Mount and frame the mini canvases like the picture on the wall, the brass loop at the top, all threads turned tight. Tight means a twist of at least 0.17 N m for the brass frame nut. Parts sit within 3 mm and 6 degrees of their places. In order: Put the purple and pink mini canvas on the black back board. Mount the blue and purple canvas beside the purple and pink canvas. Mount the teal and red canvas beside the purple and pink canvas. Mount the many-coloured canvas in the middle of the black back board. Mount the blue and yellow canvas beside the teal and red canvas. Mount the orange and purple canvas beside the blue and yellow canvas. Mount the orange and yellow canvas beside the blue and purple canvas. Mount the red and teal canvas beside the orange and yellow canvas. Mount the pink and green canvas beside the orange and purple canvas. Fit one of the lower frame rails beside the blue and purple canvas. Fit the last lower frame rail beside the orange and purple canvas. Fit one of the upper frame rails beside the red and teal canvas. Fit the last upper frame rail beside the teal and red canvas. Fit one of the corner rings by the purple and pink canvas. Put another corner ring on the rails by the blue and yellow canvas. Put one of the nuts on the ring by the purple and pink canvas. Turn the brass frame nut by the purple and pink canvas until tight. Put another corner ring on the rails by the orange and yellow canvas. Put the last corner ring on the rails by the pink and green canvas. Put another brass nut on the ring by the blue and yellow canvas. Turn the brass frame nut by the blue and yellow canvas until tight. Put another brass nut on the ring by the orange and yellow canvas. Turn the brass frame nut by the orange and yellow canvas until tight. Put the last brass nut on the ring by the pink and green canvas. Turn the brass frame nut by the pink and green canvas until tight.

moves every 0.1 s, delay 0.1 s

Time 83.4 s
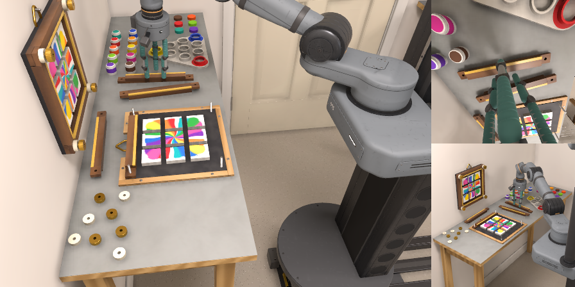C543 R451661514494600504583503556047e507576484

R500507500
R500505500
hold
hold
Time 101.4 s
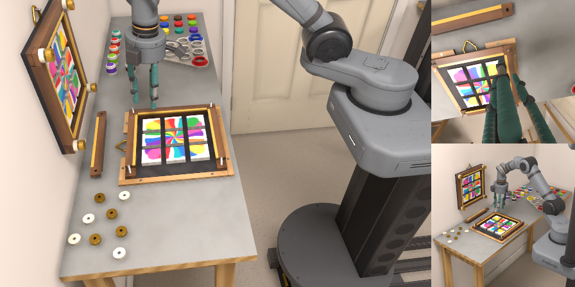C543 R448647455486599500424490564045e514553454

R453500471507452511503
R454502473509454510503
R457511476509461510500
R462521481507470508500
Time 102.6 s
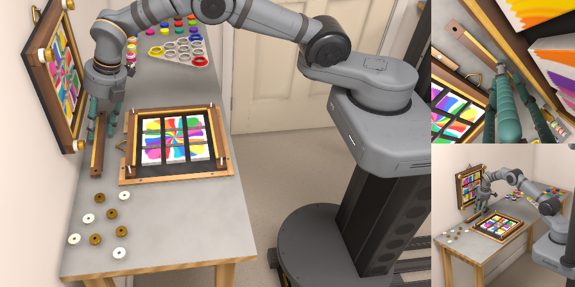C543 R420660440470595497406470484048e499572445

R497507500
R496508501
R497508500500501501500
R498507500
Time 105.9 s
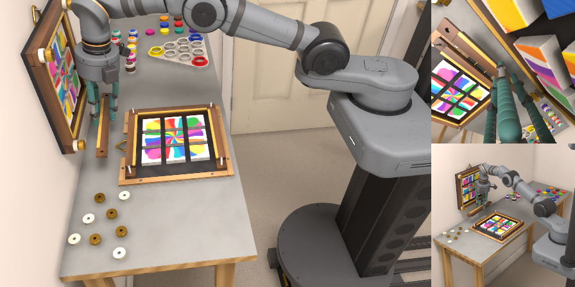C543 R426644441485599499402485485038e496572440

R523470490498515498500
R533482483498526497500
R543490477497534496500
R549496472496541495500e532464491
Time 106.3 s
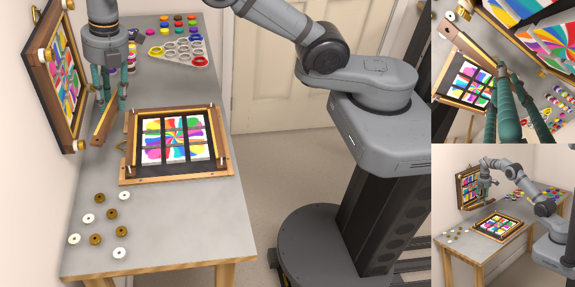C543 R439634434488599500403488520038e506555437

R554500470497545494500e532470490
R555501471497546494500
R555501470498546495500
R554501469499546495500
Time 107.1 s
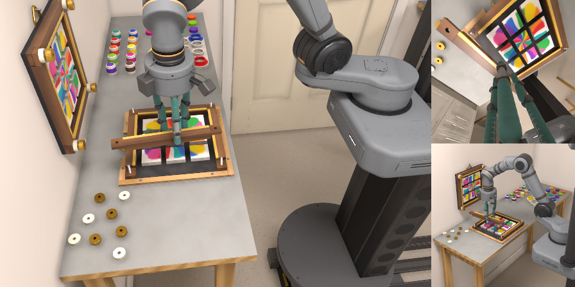C543 R479640411499600504484496599038e528538427

R505525499499504499500
R501523501499501500500
R500521501
R500520500
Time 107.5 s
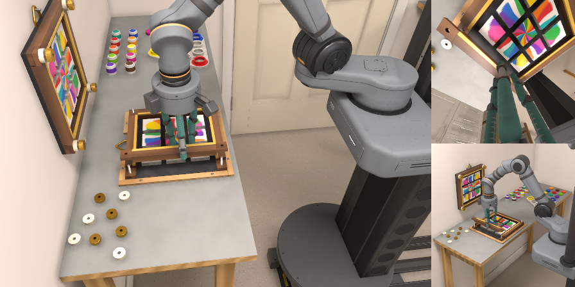C543 R481650410500600503488497599038e524541425

R500515500
hold
hold
hold
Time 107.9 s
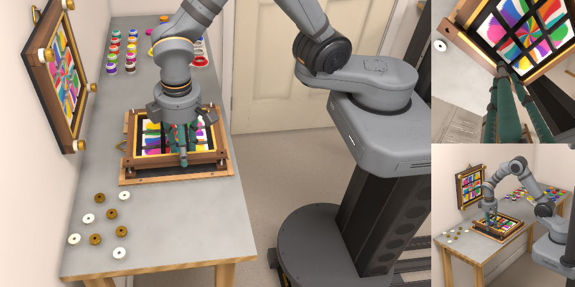C543 R481654410500600503488497599038e523542425

R499500500
hold
R500502500
R500503500
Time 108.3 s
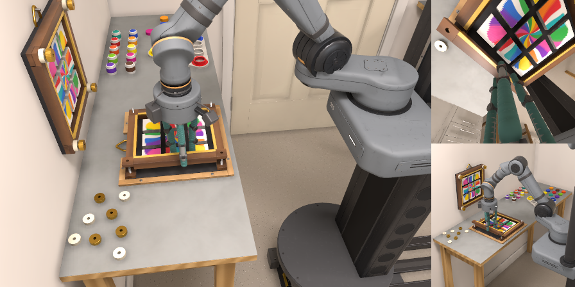C543 R481655411500600503488497599038e522542425

R500504500
R500504501
R500505501
R500505500
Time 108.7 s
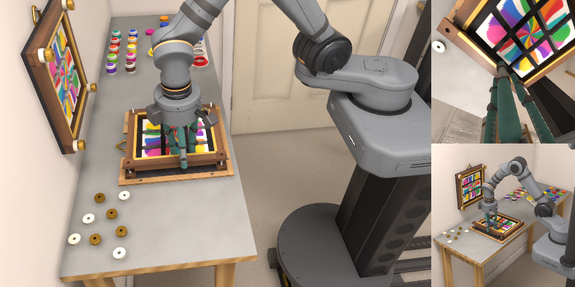C543 R480657411500600503488497599038e521543425

R500505500
R500504500
R500504500
R500505500
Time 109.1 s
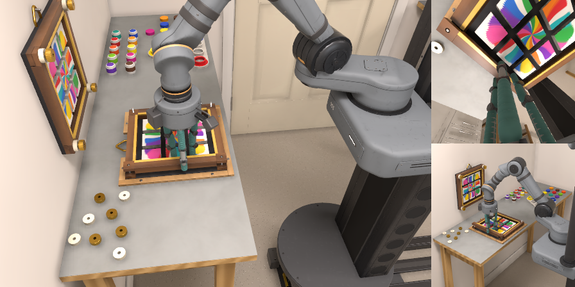C543 R480659411500600503488497599038e520544424

R500505500
R500505500
R500505500
R500504500
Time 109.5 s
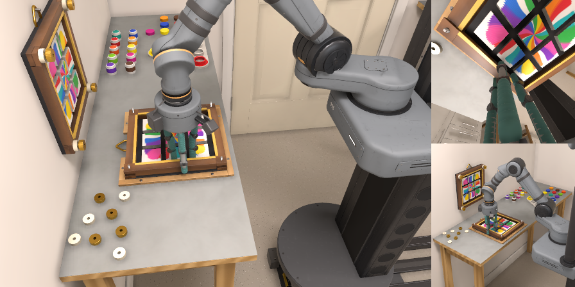C543 R480661411500600503488497599038e519545424

R500502500
hold
hold
R500500500500500500510
R500500500500500500507
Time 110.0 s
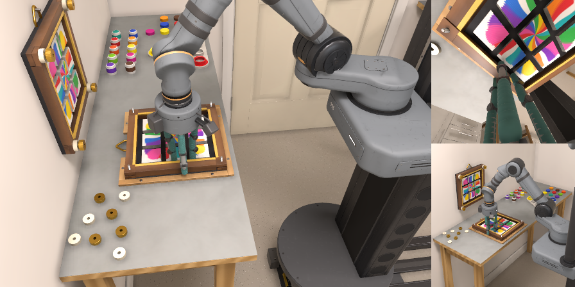C543 R480662411500600503488497599039e519546424

hold
hold
hold
hold
R499485498
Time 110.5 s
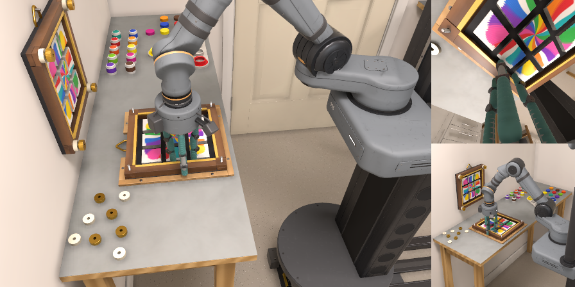C543 R480662411500600503488497599045e519546424

R494471495500500500496
R478475485
R461488474499500500496
R450497468
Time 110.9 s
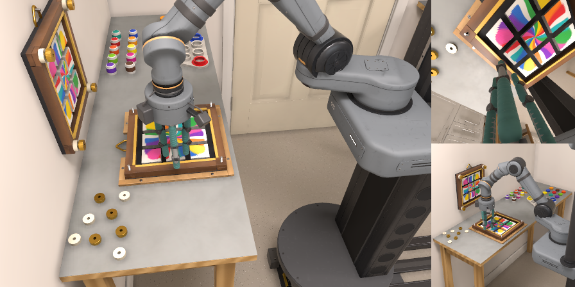C543 R471652404500600502488498599038e517546421

R448500467499500500496
R450503467
R454508470499500501500
R468520480
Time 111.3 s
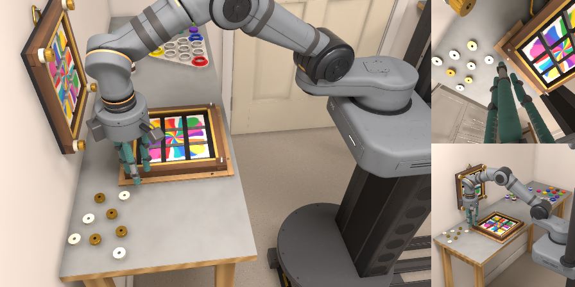C543 R450653391501600501488499599034e503564409

R483528491
R493519497
hold
hold
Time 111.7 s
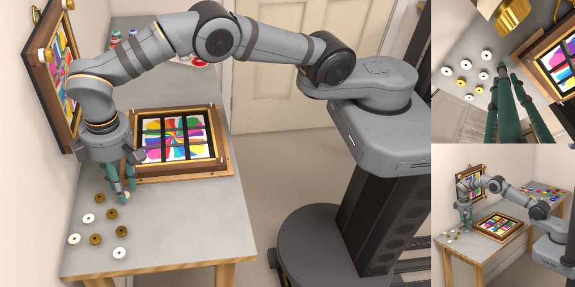C543 R446661388501600501488499599034e499572407

hold
R499505502
R499509502
R500512501
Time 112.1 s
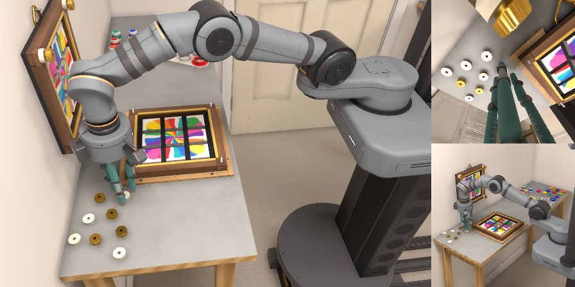C543 R445663389500600501488499599034e499572407

R500511500
R500508500
R499505500
hold
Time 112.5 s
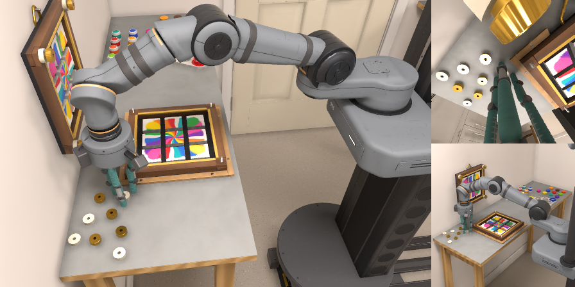C543 R445667389500600501488499599034e498574407

hold
R500500500500500501480
hold
R500500500500500500500
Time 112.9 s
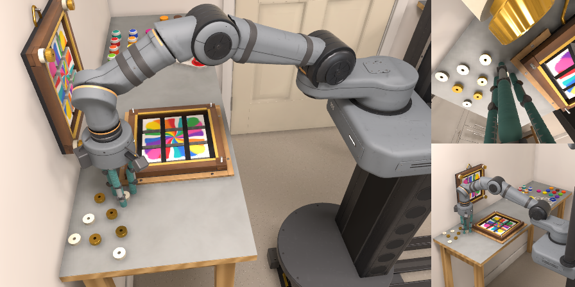C543 R445667389499600501488499599027e498574407

hold
hold
hold
hold
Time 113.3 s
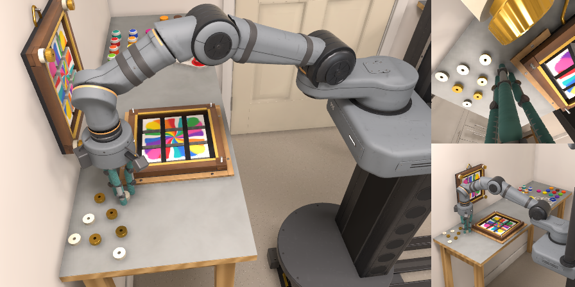C543 R445667389500600501488499599024e498574407

hold
R500488500
R500474500
R501465504
R502466510
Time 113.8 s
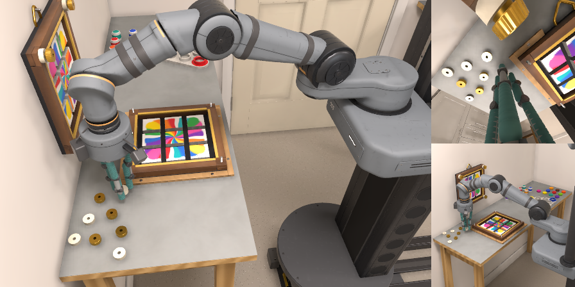C543 R445657389499600501488499599023e500569408

R502476526
R503488538
R503502534
R502511522
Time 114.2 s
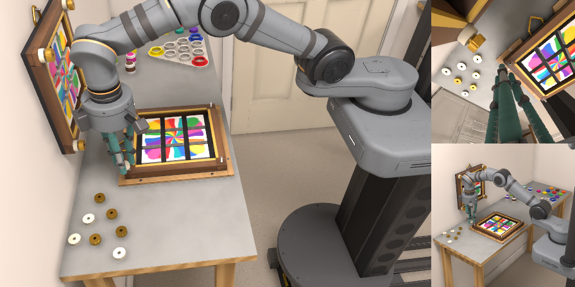C543 R447652404500600500488500599023e502562417

R500510509
hold
hold
hold
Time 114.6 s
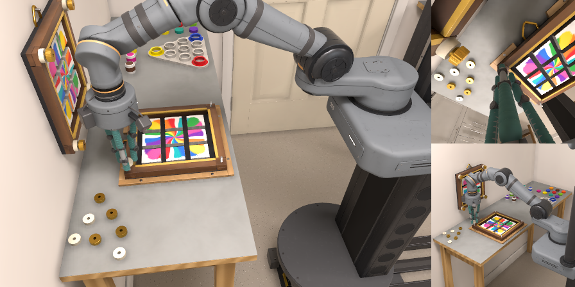C543 R447654405500600501488499599023e502563418

R500500500
R501502501
R501503502
R500504501
R500505500
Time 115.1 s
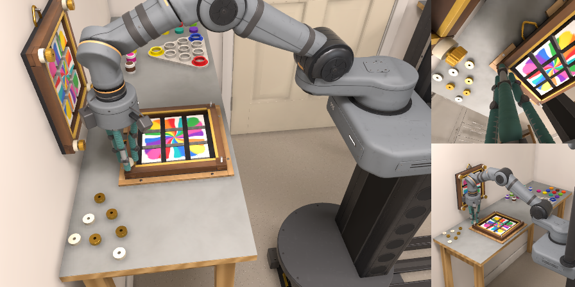C543 R447655405500600501488499599023e502563418

R500506499
R500506500
R500506500
R500505500
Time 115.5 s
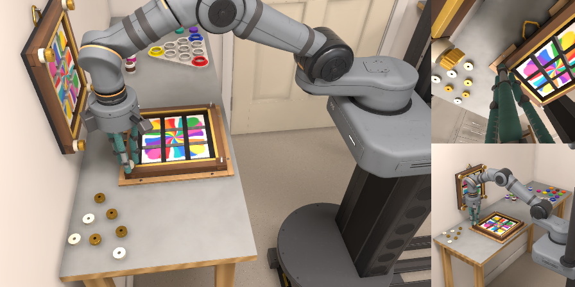C543 R447657405500600501488499599023e501564418

R500505500
R500505500
R500503500
R500501500
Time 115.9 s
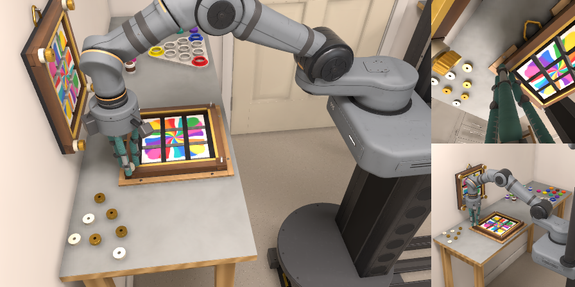C543 R447659405500600501488499599023e501565418

hold
hold
R500500500500500500510
R500500500500500500507
hold
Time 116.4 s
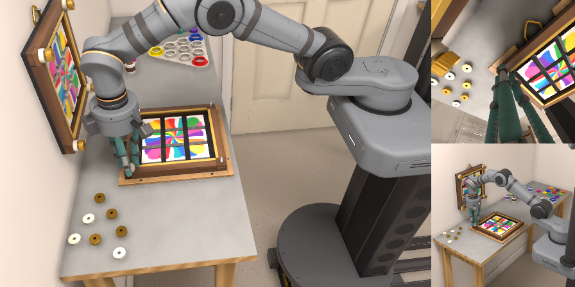C543 R447659405500600501488499599030e501565418

hold
hold
hold
R500483498
R501468492500500501500
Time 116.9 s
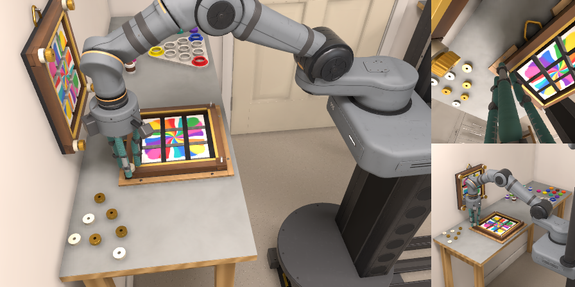C543 R447657405500600501488499599031e501564418

R503471472
R505484450500500501500
R504495437
R505499435500500501500
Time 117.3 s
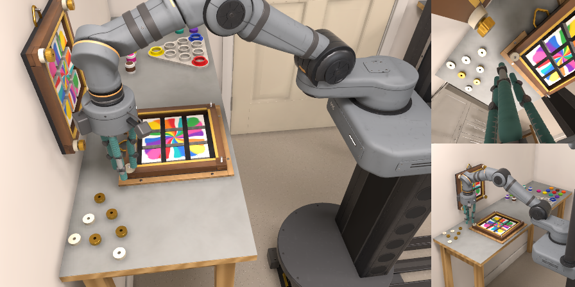C543 R448648386498600501488499599031e504563406

R505500436500500502500
R505501437
R504509441499500502500
R502519449
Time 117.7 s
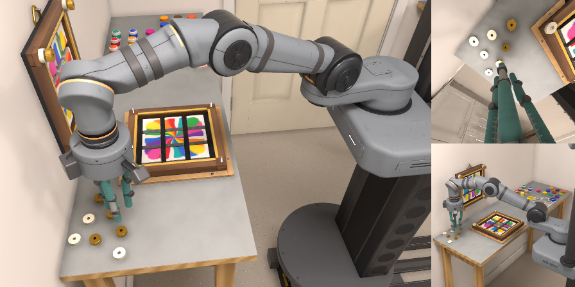C543 R450650359496600501488499599031e505573387

R500527469
R498531487
R496520498
R498506500
